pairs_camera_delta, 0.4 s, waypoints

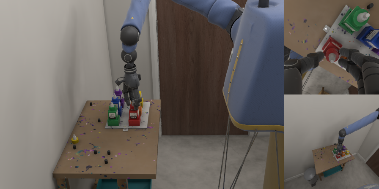R -45 46 1695, 7 88 46, -45 -39 80, 36, tips 0 -30 177, 15 28 178, -15 29 178. Base. Camera 946, -6 -89 -46

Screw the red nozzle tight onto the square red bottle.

position x=-1 y=+0 z=-1 rotation rx=+0.0 ry=+0.1 rz=+0.1 grip=-4 thumb thumb_x=+0 thumb_y=+3 thumb_z=+0 index index_x=+0 index_y=-3 index_z=+0 middle middle_x=+0 middle_y=-4 middle_z=+0
